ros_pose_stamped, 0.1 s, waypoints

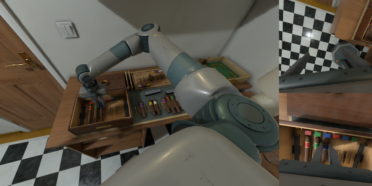R 551 -61 875, 0 0 -100, -42 -91 0, 22. L 483 376 1102, 0 0 -100, 0 -100 0, 128. Base. Head -37 50. Camera 117 -44 1435, 51 -38 -77, -60 -80 0
right_pose: {position: {x: 0.5512, y: -0.0611, z: 0.8750}, orientation: {x: -0.977, y: 0.215, z: 0.000, w: 0.001}}
right_gripper: {position: 0.0222}
left_pose: {position: {x: 0.4832, y: 0.3761, z: 1.1018}, orientation: {x: 1.000, y: 0.001, z: -0.001, w: 0.001}}
left_gripper: {position: 0.1280}
base: {forward: 0.0000, left: 0.0000, turn_left: 0.000}
head: {pan: -0.641, tilt: 0.880}

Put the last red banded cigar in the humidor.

right_pose: {position: {x: 0.5312, y: -0.0987, z: 0.9335}, orientation: {x: -0.977, y: 0.213, z: 0.000, w: 0.000}}
left_pose: {position: {x: 0.4831, y: 0.3759, z: 1.1019}, orientation: {x: 1.000, y: 0.001, z: 0.000, w: 0.000}}
base: {forward: -0.0003, left: -0.0001, turn_left: 0.000}
head: {pan: -0.639, tilt: 0.880}
